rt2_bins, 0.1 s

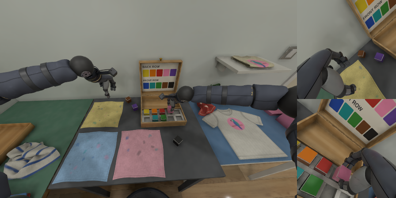R 596 -99 892, 0 0 -100, 99 14 0, 31, tips 15 24 124, 23 70 125, 6 70 125, -10 43 56, -22 42 51. L 559 259 1022, 0 0 -100, -100 0 0, 51, tips 15 -14 124, 24 -80 126, 7 -81 125, -10 -40 65, -21 -39 59. Base. Head 5 42. Camera 133 8 1370, 74 7 -67, 9 -100 0

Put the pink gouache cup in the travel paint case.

0 129 128 125 128 128 127 211 128 128 128 128 128 128 128 128 128 128 128 128 128 128 128 128 128 128 128 128 128 118 128 128 128 128 128 128 128 128 128 128 128 128 128 128 128 128 128 128 128 128
